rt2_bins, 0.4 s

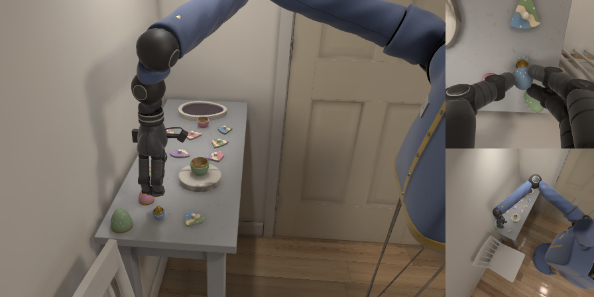R 783 120 110, 0 1 -100, -14 99 1, 16, tips 0 -18 176, 15 20 178, -15 21 178. Base. Camera 422 901 701, 20 -84 -50, -97 -24 1

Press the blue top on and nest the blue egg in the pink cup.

0 128 128 110 128 128 128 253 128 128 128 128 128 128 128 128 128 128 128 128
